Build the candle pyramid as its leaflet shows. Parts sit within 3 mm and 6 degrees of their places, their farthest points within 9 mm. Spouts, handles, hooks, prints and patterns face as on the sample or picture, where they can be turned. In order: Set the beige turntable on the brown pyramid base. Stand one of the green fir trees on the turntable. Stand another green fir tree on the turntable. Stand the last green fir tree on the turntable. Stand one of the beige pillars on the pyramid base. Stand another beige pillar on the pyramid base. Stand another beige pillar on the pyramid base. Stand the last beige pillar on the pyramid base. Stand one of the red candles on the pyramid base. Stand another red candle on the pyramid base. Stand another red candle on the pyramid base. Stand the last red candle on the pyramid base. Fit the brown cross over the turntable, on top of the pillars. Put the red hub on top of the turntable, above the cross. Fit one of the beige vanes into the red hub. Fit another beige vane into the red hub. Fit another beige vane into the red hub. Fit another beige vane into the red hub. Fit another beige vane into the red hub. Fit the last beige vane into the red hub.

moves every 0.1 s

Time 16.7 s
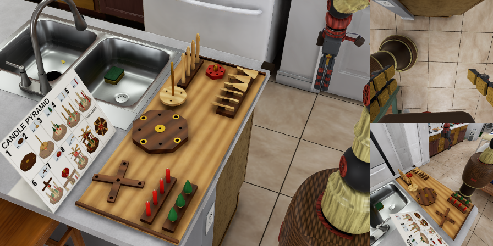C545 R613767582500600501535499594132e610638496

R501498498
B501497500
B503491500
B505481500
B507472500
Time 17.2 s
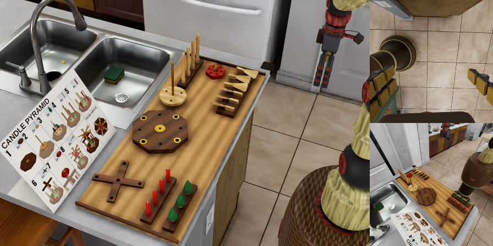C545 R614767585500600501535499594132e610639500

B510463500
B512455500
B513449500
B515444500
B516441500
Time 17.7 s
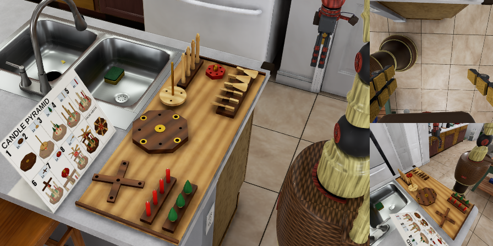C545 R616767615500600501535499594132e612639526

B516439500
B516438500
B516439500
B516442499
B515446499
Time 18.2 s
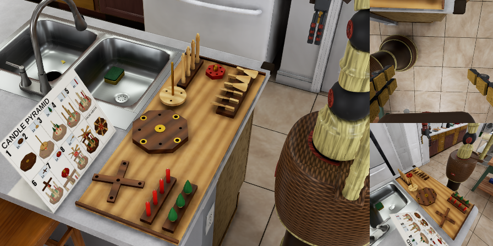C545 R620767649500600500535500594132e616638559

B513452500
R500498497 B511458500
B509466500
B507475500
B504484500
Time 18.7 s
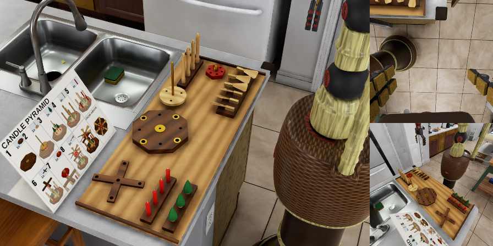C545 R621767668500600500535500594132e617638580

hold
hold
hold
R494494498500500500460 B500500500
R486492498500500500460
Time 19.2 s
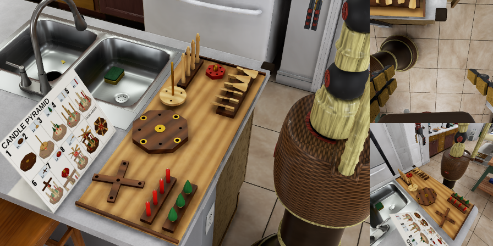C545 R620766668500600501535499594132e617638581

R472494494500500500460
R461497488
R453500484500500500460
R450502482500500501460
R450503483500500501460
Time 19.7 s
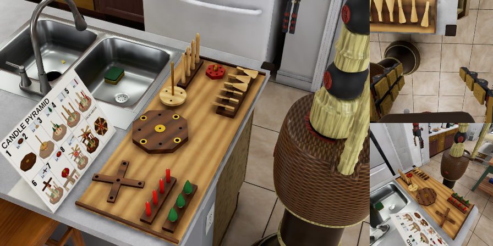C545 R596766662501600501536499593104e611637577

R451504484500500501460
R450505484499500501460
R450505484499499501460
R450505483500500501460
R449504483500500501460
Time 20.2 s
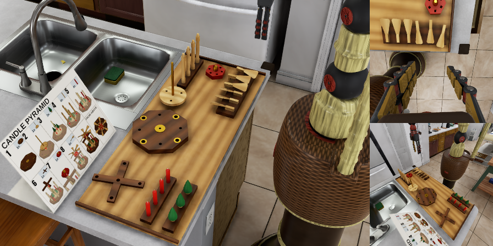C545 R568769655501600501536499593058e601638577

R449504483500500501465
R450504484
R450504484
R450504484
R449505484
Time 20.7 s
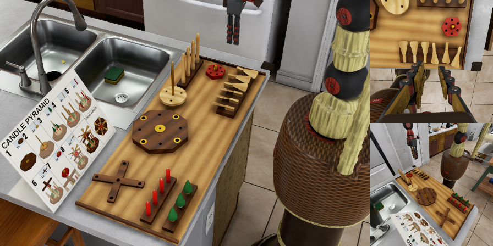C545 R540772647501600501535499593027e590640578

R449504484
R449504484
R450504484
R450505484
R450504485
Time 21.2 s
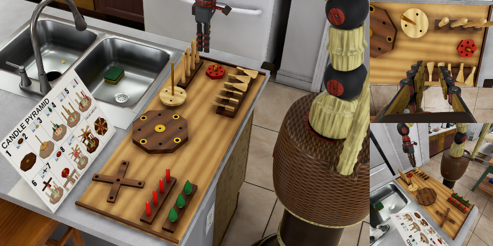C545 R512775640501600500535499593027e576646580

R450504485
R451505485
R455507486
R461508488
R473509491
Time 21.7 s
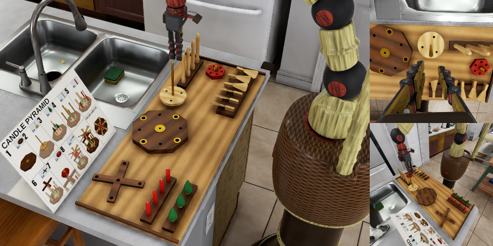C545 R487780633501600500535499594027e560654581

R485509495
R495505498
hold
hold
R502499499
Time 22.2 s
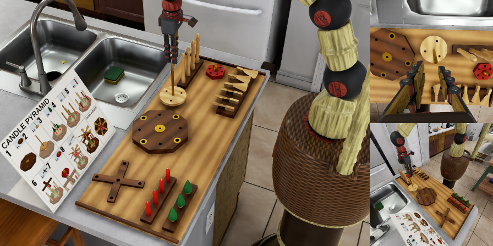C545 R484782633500600500535500594027e557656581

R501500500
R498505506
R496511511499500500500
R497521509
R499527505
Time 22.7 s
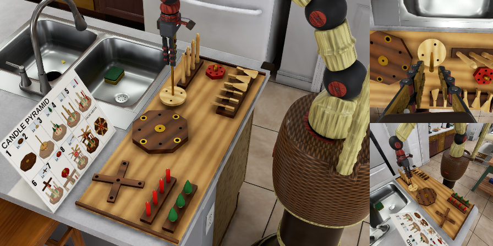C545 R482789636500600499535501594027e554660585

R502526501
R502518499501500501472
R502507499
R502501498
hold
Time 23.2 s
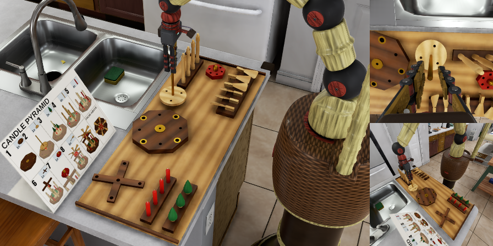C545 R483796637500600500535500594027e552664587

hold
hold
hold
hold
hold
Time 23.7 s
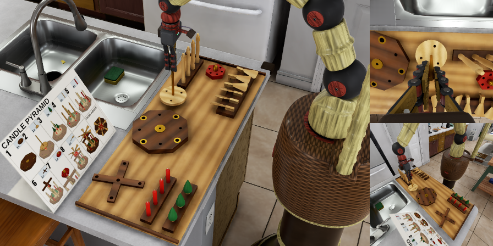C545 R483797637500600500535500594008e552664587

hold
R501497499
R501490499
R501482498500499500500
R499478492500494500500
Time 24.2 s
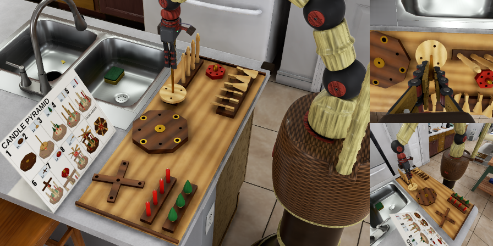C545 R483792636500600500534500594008e553663586

R498480482500487500500
R494484469500480500500
R490487457500474500500
R489491450500471500500
R488493449500470500500
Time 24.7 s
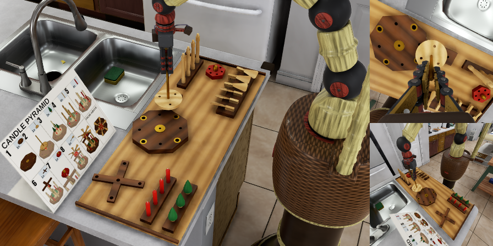C545 R477786616500600501491499600008e554657576

R489494449499470500500
R489495451499471500500
R491497454499473500500
R492499459499475500500
R494503471499481500500
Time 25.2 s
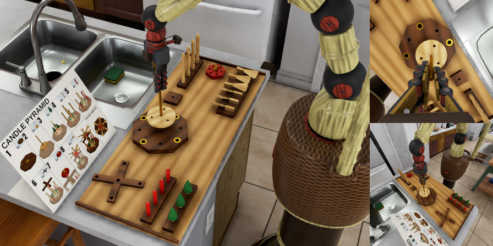C545 R471785593500600501446500584008e552654564

R497506483499487500500
R500504493
hold
hold
R502498501
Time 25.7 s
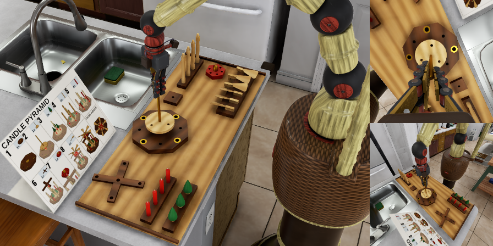C545 R470787589500600500437500578007e551655562

hold
R502498501
R503497502
hold
hold
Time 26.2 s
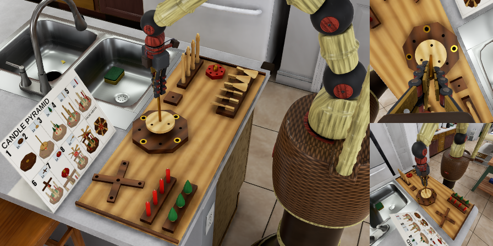C545 R471787589500600500437500578007e551655562

hold
R501498500
R501499500500499500500
R500501500
R500503500
R500504501
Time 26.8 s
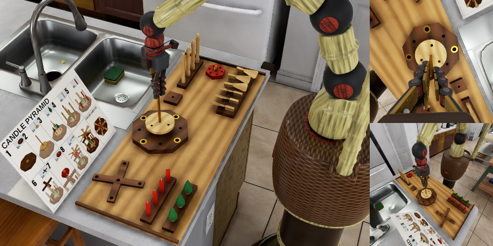C545 R470788589501600500436501577007e550656562

R500504501
R501503501
R502503500
R502504500
R502504501
